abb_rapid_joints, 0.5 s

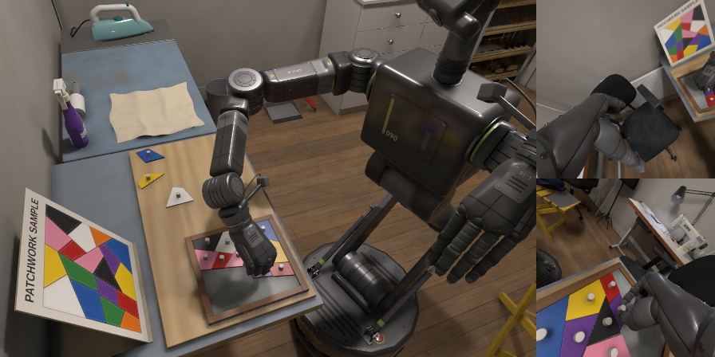R joints 89 24 -99 74 121 -56 -60, 507 -20 40, 0 0 -100, -13 99 0, 2, tips 15 33 125, 16 57 126, 7 44 67, -10 41 59, -21 41 54. L joints 121 63 -67 113 92 -105 50, 390 282 396, 0 0 -100, -100 0 0, 96, tips 15 12 123, 21 -106 124, 4 -106 125, -13 -107 122, -28 -104 102. Torso joints 282. Camera 810 354 819, -45 -55 -71, -80 60 5
T_ROB_R: MoveAbsJ [88.6,24.1,-98.9,74.1,121.5,-56.1,-60.3], vmax, fine, tool0;
T_ROB_R: g_MoveTo 2.3;
T_ROB_R: Set_thumb [15.2,33.2,124.7];
T_ROB_R: Set_index [15.9,57.3,126.5];
T_ROB_R: Set_middle [6.7,43.7,66.7];
T_ROB_R: Set_ring [-9.9,41.3,59.1];
T_ROB_R: Set_little [-21.4,40.9,53.5];
T_ROB_L: MoveAbsJ [120.8,62.5,-67.4,113.0,91.7,-105.1,49.9], vmax, fine, tool0;
T_ROB_L: g_MoveTo 96.0;
T_ROB_L: Set_thumb [15.1,12.0,123.1];
T_ROB_L: Set_index [21.1,-105.7,124.2];
T_ROB_L: Set_middle [4.0,-106.2,125.3];
T_ROB_L: Set_ring [-12.5,-106.9,121.5];
T_ROB_L: Set_little [-28.1,-104.4,102.2];
Set_torso [282.2];

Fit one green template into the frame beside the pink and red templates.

T_ROB_R: MoveAbsJ [91.2,26.3,-98.8,76.3,123.5,-59.1,-61.8], vmax, fine, tool0;
T_ROB_R: g_MoveTo 15.0;
T_ROB_R: Set_thumb [15.1,24.7,124.7];
T_ROB_R: Set_index [14.8,67.9,125.4];
T_ROB_R: Set_middle [6.8,43.2,69.7];
T_ROB_R: Set_ring [-9.9,40.8,62.6];
T_ROB_R: Set_little [-21.4,40.9,56.0];
T_ROB_L: MoveAbsJ [120.8,62.5,-67.4,113.1,91.7,-105.1,49.9], vmax, fine, tool0;
